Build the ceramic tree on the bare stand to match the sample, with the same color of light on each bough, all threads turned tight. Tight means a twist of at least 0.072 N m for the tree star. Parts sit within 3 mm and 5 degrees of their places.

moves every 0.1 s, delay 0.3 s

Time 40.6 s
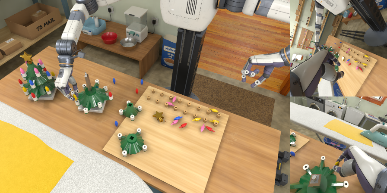C548 R420685415530594483453499412002t516537624i516561625m507545563r490543556l478542551e426625526 L596635388473594478567502425011t515471625i515435626m506457574r490460566l478461560e673604438

R500512501
R500512500t501514495i502486495
R500509500t501513496i502487496
R500505500t501511496i502488496
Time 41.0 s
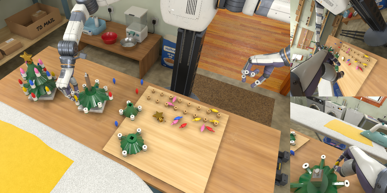C548 R420687416528594482453497412001t516537624i516561625m507545563r490543556l478542551e426626527 L596635388473594478567502425011t515471625i515435626m506457574r490460566l478461560e673604438

Ri502489496
Rt501510497i501490497
hold
Rt501508497i501492497
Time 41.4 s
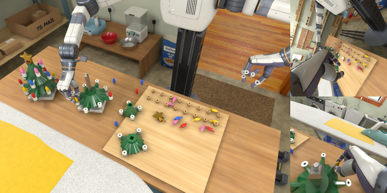C548 R420690416528594482453497412002t516537624i516561625m507545563r490543556l478542551e427628526 L596635388473594478567502425011t515471625i515435626m506457574r490460566l478461560e673604438

Rt500503499i500497499
Rt500499500i500501500
Rt500497500i500503500
Rt500495500i500505500
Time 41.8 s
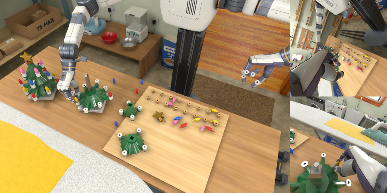C548 R420690416528594482453497412002t516536624i515561625m507545563r490543556l478542551e427628526 L596635388473594478567502425011t515471625i515435626m506457574r490460566l478461560e673604438

hold
Rt500495500i500501500m500499503r500499502l500499502
Rt500496500i500500501m500499506r500499504l500499503
R500498500r500497505l501498506
